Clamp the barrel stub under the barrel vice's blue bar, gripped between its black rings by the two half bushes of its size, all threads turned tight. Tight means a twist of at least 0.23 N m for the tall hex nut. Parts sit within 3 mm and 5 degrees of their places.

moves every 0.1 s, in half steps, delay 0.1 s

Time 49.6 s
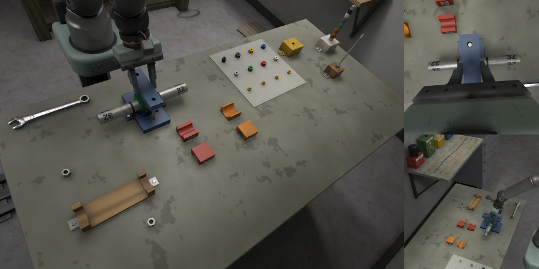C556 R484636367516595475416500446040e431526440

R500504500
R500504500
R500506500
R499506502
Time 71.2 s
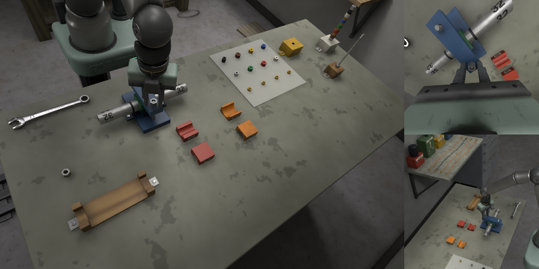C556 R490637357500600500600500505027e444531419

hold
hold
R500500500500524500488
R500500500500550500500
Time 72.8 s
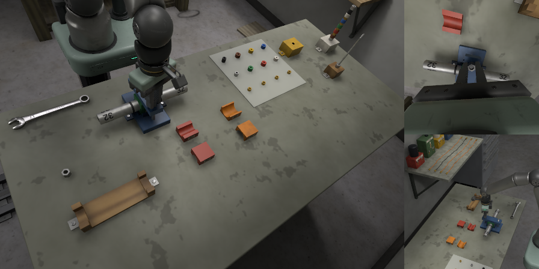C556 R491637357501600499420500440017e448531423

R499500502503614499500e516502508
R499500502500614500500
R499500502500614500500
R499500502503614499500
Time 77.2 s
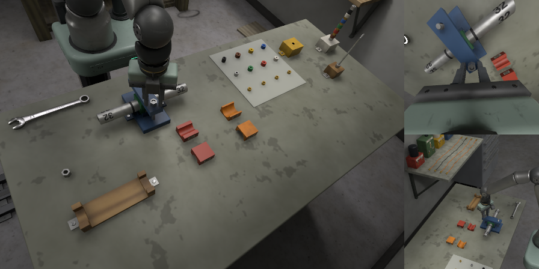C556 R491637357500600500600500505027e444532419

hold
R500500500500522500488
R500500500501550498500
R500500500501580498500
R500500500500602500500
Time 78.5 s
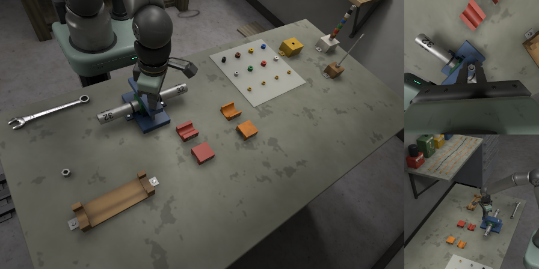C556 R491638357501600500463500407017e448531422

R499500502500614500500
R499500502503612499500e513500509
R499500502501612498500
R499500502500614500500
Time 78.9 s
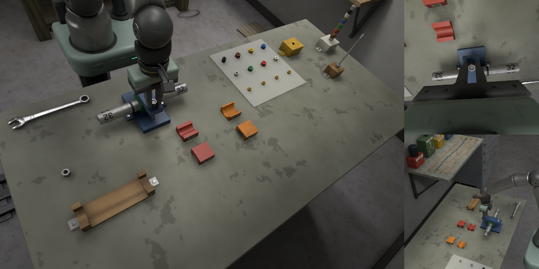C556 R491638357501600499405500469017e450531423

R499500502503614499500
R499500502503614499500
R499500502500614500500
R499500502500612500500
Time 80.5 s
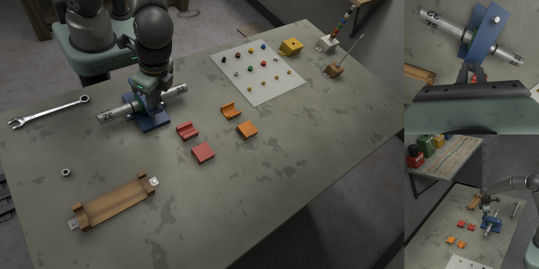C556 R490638357500600499543501590017e457532427

R500500500500424500500
R500500500500402500500
R500500500500394500500
R500500500500390500500
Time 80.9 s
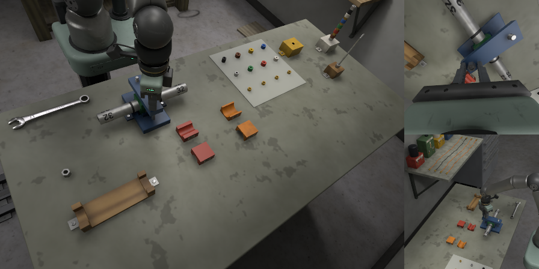C556 R490638357500600499482501598027e454532426

R500500500500390500500
R500500500499390502500
R500500500499392502500
R500500500500392500500
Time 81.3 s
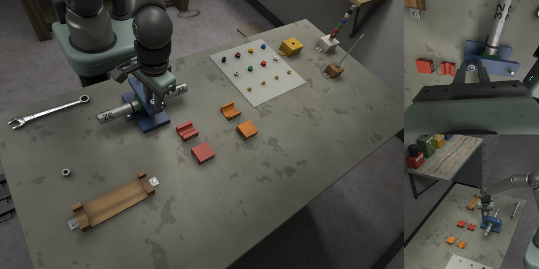C556 R491638357500600499414501551027e451532424

R500500500500390500500
R500500500500390500500
R500500500500392500500
R500498500500392500500
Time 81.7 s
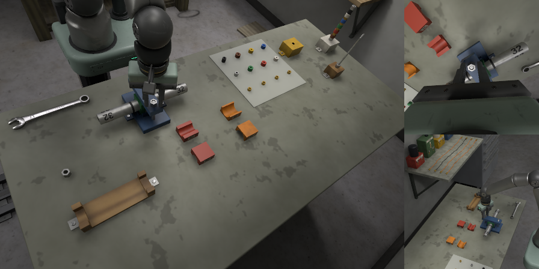C556 R490638357501600500404501471027e449531422

R500500500500390500500
R500500500499390502500e498500499
R500500500499390502500
R501500503500392500500
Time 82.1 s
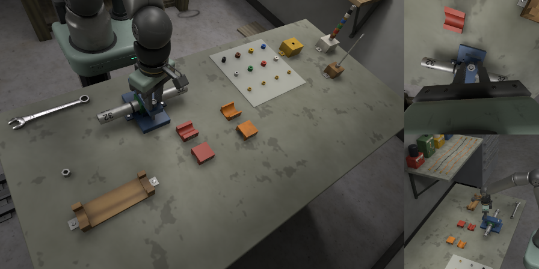C556 R491638357500600500459500409027e448532422

R498500499500392500500
R500500500500396500500
R502500501500416500500
R500500500498440499500
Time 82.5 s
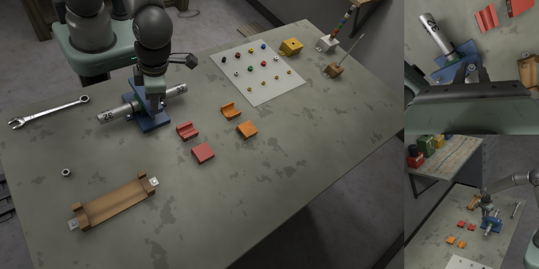C556 R491638357500600500536500407027e446532420

R500500500498468499500
hold
hold
hold
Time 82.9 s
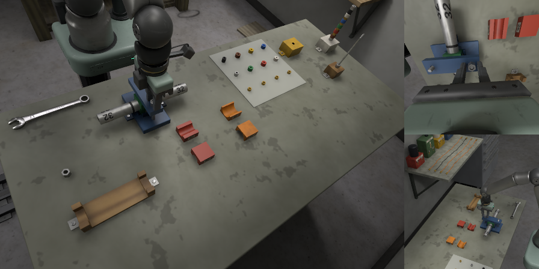C556 R491638357501600500555499416027e446531420

R498500499500524500488
R500500500502550501500
R500500500502578501500
R500500500500600500500
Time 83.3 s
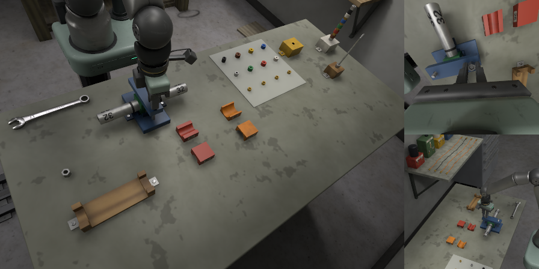C556 R490638357500600500521500402017e447532421

R500500500500610500500
R500500500501614498500
R500500500501612498500
R500500500500612500500
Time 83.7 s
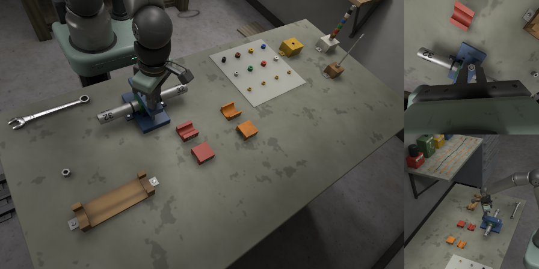C556 R490638357501600500440500420017e448531422

R500500500500614500500
R500500500501612498500
R500500500501612498500
R500500500502612501500
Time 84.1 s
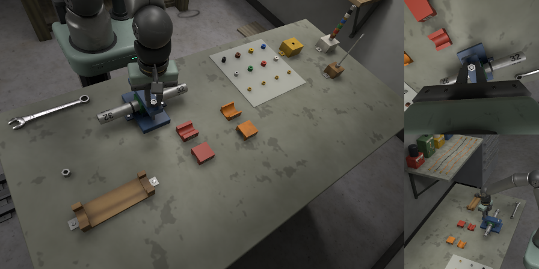C556 R491638357501600499400501494017e450532423

R500500500503612499500
R500500500501612498500e515500510
R500500500500612500500
R498500499500610500500
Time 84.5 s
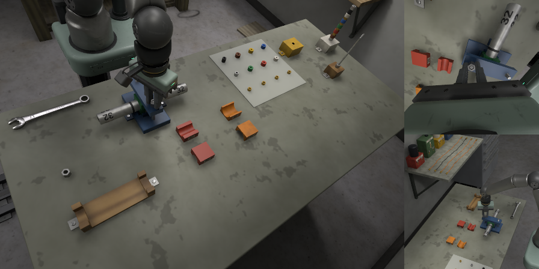C556 R491638357500600500431501572017e453532425

R498500499500588500500
R498500499500560500500
R498500499500532500500
hold
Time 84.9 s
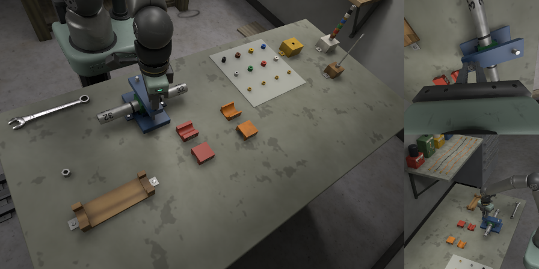C556 R491638357500600499473501596017e455532426

hold
R498500499500498500510
hold
hold
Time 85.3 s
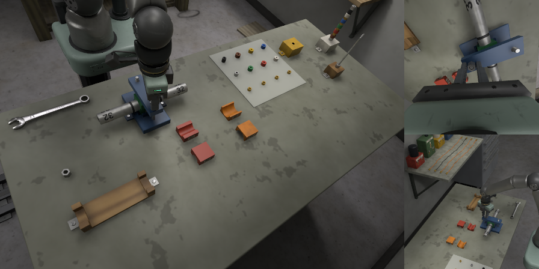C556 R490638357500600500473501596027e455532426

hold
R500498500
R498484499500498500500
R492472493500490500500
R474480477500470500500
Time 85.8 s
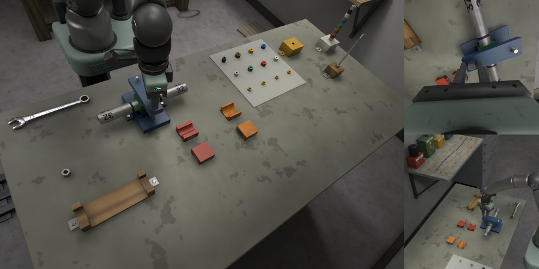C556 R490635356500600499470501595027e453531427

R458496460500450500500
R448508450500440500500
R447512449500436500500
R444516451499434502500
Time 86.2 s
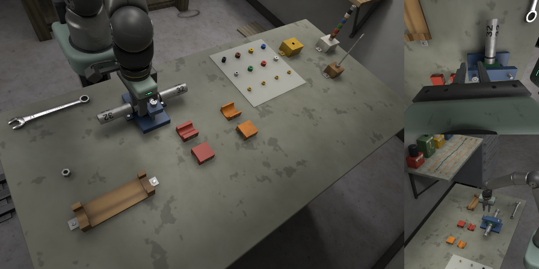C556 R479635346501600500433501574027e452533421

R445516449499434502500
R445516449500434500500
R445518449500434500500
R445518449498434499500
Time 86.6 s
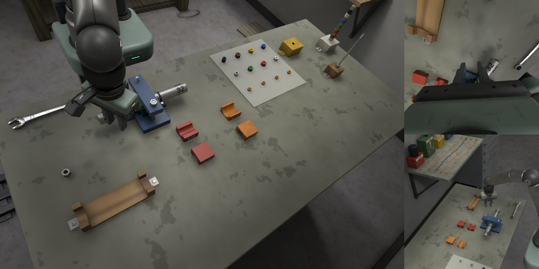C556 R466639335500600500405500532027e450535412

R447518449500434500500
R444516451500434500500
R445518449500434500500
R445520449499434502500
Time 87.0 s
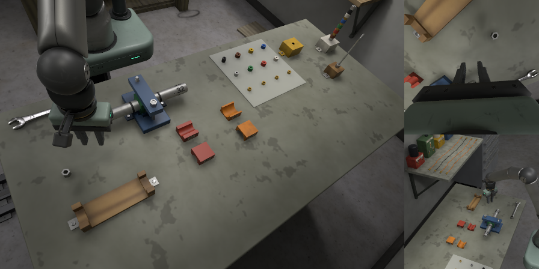C556 R454643323501600500402501481027e446539401

R446522451497436501500
R449526455498440499500
R456530459500446500500
R473532475500466500500
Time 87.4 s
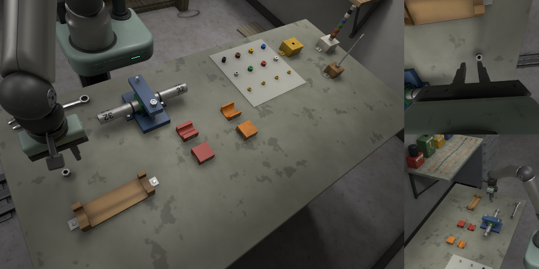C556 R443649313500600500420500439027e441544391

R490530492
R500518500
hold
hold
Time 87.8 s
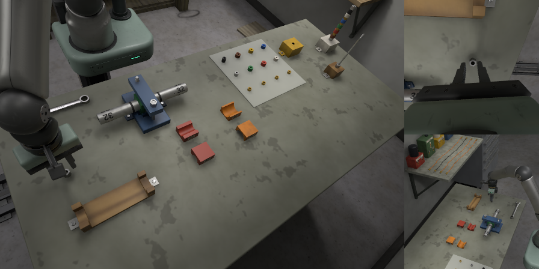C556 R442653312501600500424500436027e440546389

hold
hold
R500500500
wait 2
R497514497
R495528496
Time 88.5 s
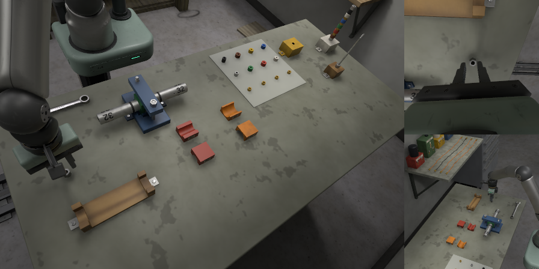C556 R441654312500600500423500436027e440547388

R497530497499502502500
R500522500
R500512500500500500500
hold
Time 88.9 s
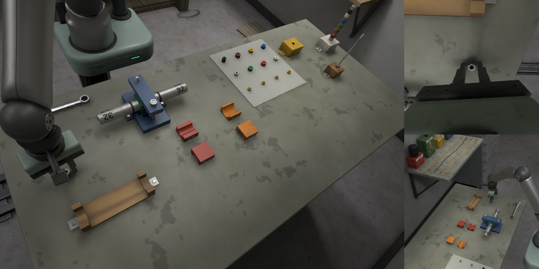C556 R441659311500600500423500436027e441548386

hold
R500500500500500500485
hold
hold
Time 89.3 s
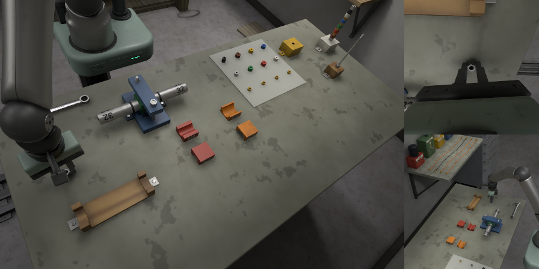C556 R441659311500600500423500436016e441549386

hold
hold
R500500500500500500495
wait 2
R502482505500496500500
R508462514500486500500
R518458532500464500500
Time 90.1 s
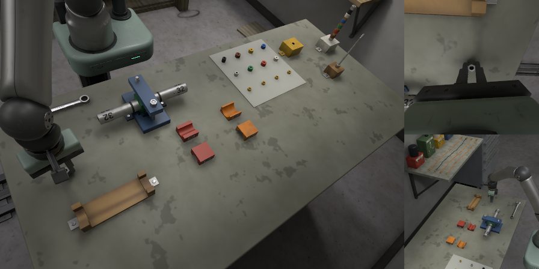C556 R442655313500600500426500432016e440546388

R529464552502444501500
R534466562500432500500
R535470565500428500500
R535474565502430501500
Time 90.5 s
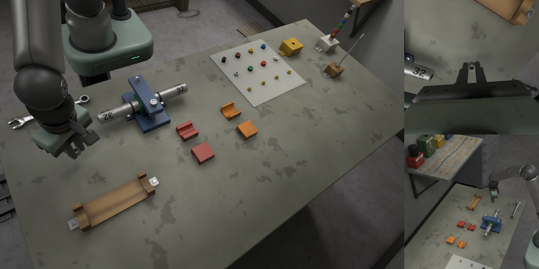C556 R449648326500600499467499405016e438538400

R535474565502430501500
R535474565500428500500
R535476565501428498500
R535476565502430501500
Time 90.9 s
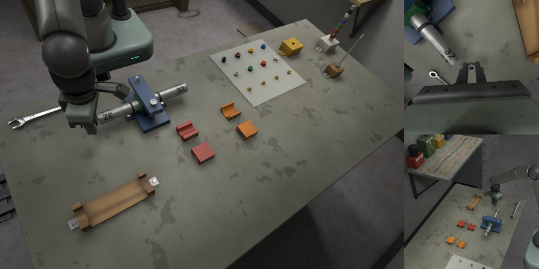C556 R457642340500600500522500402016e436532412

R535474565500430500500
R535474565501428498500
R535476565502428501500
R536476563502428501500
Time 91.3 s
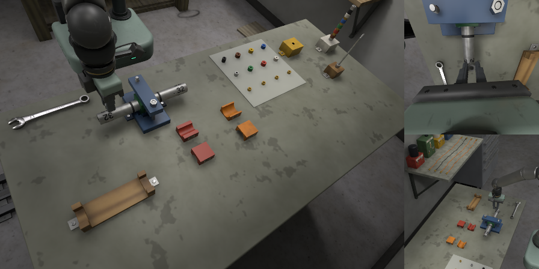C556 R464636355500600500570500429016e434528425

R536476563500430500500
R535476565501430498500
R535478565501428498500
R532482562500432500500
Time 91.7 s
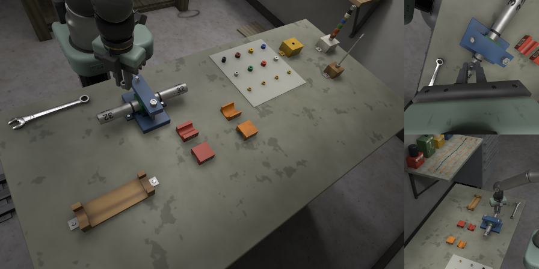C556 R472631369500600499597499477016e433526437

R530490556500440500500
R520506538502460501500
R509518516502480501500
R505516504
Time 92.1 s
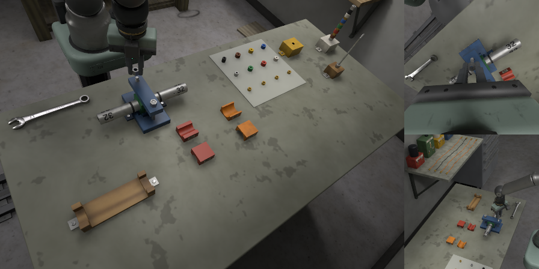C556 R477632378500600500600500509016e432526441

hold
hold
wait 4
R500502500
R500506500
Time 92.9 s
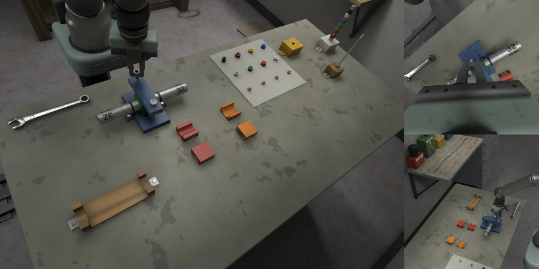C556 R477633378500600500600500509016e432526441

R498510499
R498510499
R500510500498500499500
R502510501
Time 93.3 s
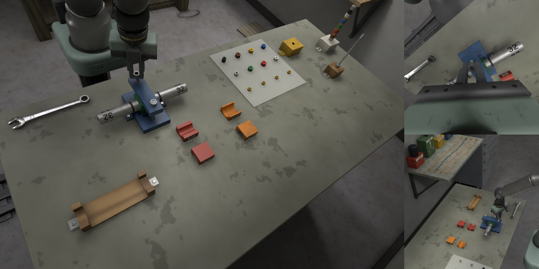C556 R477635378500600500600500509016e433526440

R499510502
R500512500
R500508500
hold
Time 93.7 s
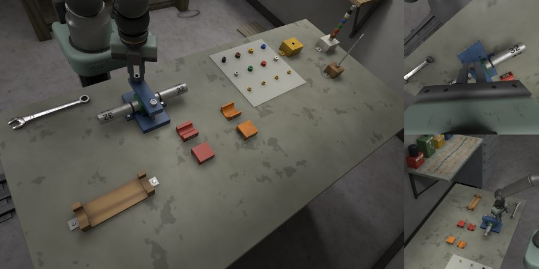C556 R477637378500600499600500509016e433526439

hold
R500502500500522500508
R500502500500550500500
R500502500500580500500
R500502500501602498500
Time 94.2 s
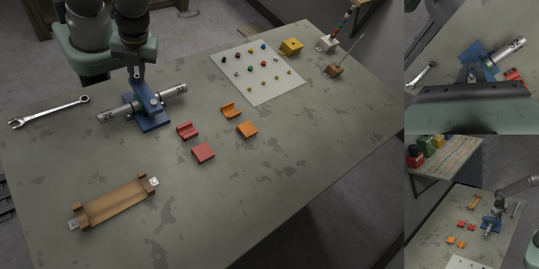C556 R477637378500600499600500491017e433526438

R500502500501612498500
R500502500500614500500
R500502500500614500500
R500502500500616500500
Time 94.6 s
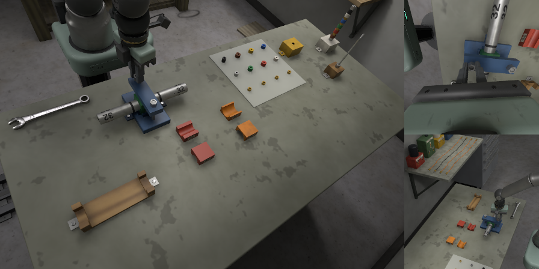C556 R477637378500600499553499415017e433526438

R498502499500616500500
R497502501501614498500
R499502502500616500500
R499502502502616501500
